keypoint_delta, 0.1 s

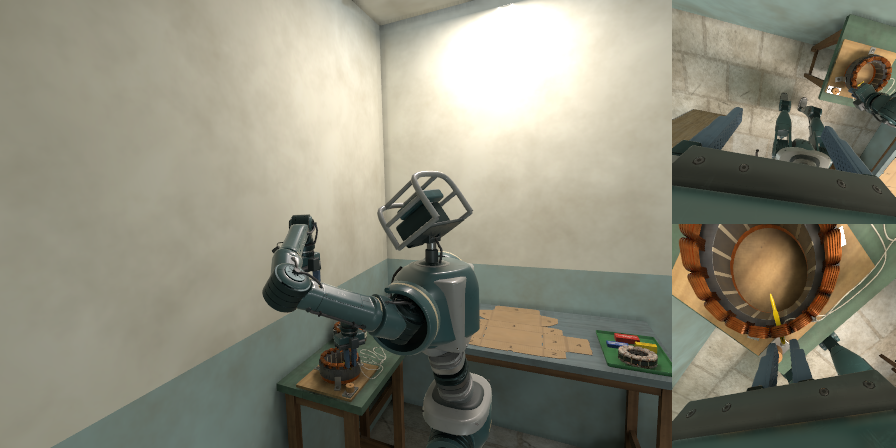R 23 690 1330, 0 100 0, 89 0 45, 17. L -105 324 1049, 0 100 0, 49 0 87, 110. Base. Camera 791, -1 11 99, 100 5 0

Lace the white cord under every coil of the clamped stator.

R500515499500500501500500500 L500500500 B500500500
